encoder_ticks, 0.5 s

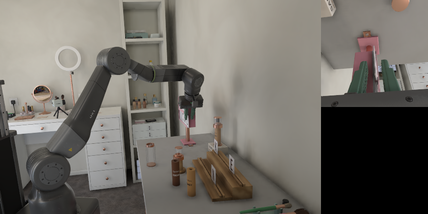R joints -45 45 47 24 75 -65, 517 500 180, -13 43 -89, -96 -28 0, 22. Torso joints 312. Base. Camera 552 -657 457, -15 97 -19, 99 14 -5
1535,2560,2587,2324,2903,1306,22,312,0,0,2048

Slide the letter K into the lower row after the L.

1642,2553,2613,2342,2926,1210,22,312,0,0,2048
